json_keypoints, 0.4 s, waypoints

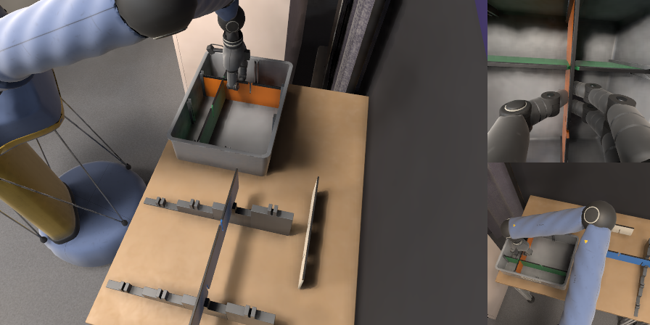R 721 -258 91, 5 6 -100, 65 76 8, 0, tips 0 -10 176, 15 10 177, -15 10 177. Base. Camera 362 -1062 928, 23 50 -83, 89 -45 -2
{"arm": {"points": [714.6, -265.2, 210.1, 714.5, -265.5, 89.7, 727.5, -250.4, 91.3], "thumb": [0.0, -10.4, 175.5], "index": [15.2, 9.8, 177.5], "middle": [-15.2, 9.9, 177.2]}, "base": [0.0, 0.0, 0.000]}

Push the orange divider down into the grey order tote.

{"arm": {"points": [715.0, -265.7, 209.8, 713.3, -267.8, 89.2, 729.4, -249.2, 91.1], "thumb": [0.0, -14.6, 175.8], "index": [15.2, 13.8, 177.7], "middle": [-15.2, 13.9, 177.4]}, "base": [-0.1, -0.1, 0.000]}
